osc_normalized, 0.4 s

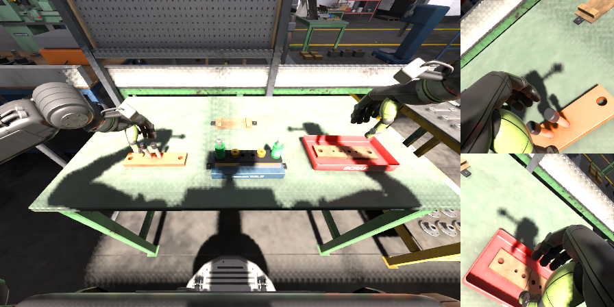R 432 -358 181, 0 -1 -100, 100 -1 0, 44, tips 15 17 125, 22 77 125, 4 76 125, -13 77 122, -27 79 109. L 456 269 91, -1 -7 -100, -100 7 1, 65, tips 15 -7 124, 21 -87 125, 4 -88 125, -12 -88 121, -28 -90 109. Base. Head 0 48. Camera 100 0 438, 67 0 -74, 0 -100 0

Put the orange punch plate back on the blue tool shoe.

[0.000, 0.000, 0.000, 0.000, 0.000, 0.000, 0.08, 0.000, 0.000, 0.000, 0.000, 0.000, 0.000, 0.000, 0.000, 0.000, 0.000, 0.000, 0.000, 0.000, 0.000, 0.000, 0.005, 0.004, -0.322, 0.000, -0.012, -0.008, -0.37, 0.000, 0.000, 0.000, 0.000, 0.000, 0.000, 0.000, 0.000, 0.000, 0.000, 0.000, 0.000, 0.000, 0.000, 0.000, 0.000, 0.000, 0.000, 0.000, 0.000]
